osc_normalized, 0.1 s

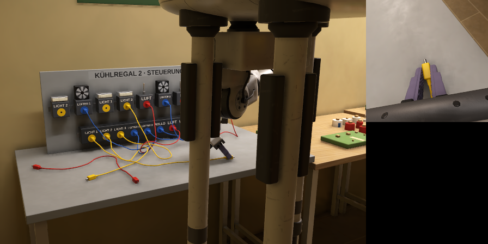R 593 -262 25, -20 -60 -77, -96 29 2, 14. Base. Camera -566 554 508, 86 -45 -24, -46 -89 0

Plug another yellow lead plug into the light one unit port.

[0.017, 0.063, 0.093, 0.000, 0.001, 0.057, 1.00, 0.000, 0.000, 0.000]
